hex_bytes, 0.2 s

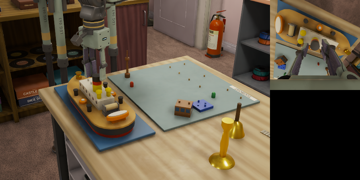R -122 439 976, 0 100 0, -78 0 63, 41. Base. Camera 587, 0 46 89, 100 0 0

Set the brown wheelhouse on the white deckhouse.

7D67D66DF8048007F1A80800800800
